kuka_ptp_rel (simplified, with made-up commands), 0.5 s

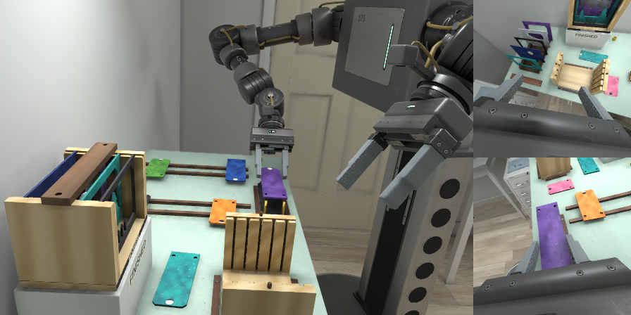R joints 78 21 -118 124 -10 -33 -99, 374 58 60, 16 75 -64, 98 -21 0, 53. L joints 19 110 -23 142 -50 -28 -59, 409 508 248, 66 16 -73, -9 -95 -29, 110. Torso joints 706. Camera 662 876 441, -22 -90 -37, -98 21 6

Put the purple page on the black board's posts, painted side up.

R: PTP_REL {A1 -0.35, A2 -2.08, A3 0.50, A4 -1.78, A5 -0.86, A6 -0.21, A7 1.05}
R: GRIP(51.9)
L: PTP_REL {A1 0.10, A2 -0.03, A3 -0.13, A4 -0.08, A5 0.05, A6 0.04, A7 -0.11}
